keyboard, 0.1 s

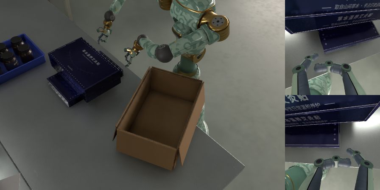R -232 1164 1421, -29 84 -45, -70 13 70, 1, tips 0 19 69, 0 31 97. L -93 1165 1272, -61 79 -11, -35 -13 93, 2, tips 0 -19 69, 0 -31 97. Camera 1261, 1 75 66, 100 -1 0

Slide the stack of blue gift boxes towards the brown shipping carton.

R> a3 f8 s3 q1 l2 L> a3 f8 s4 i1 e2 l1
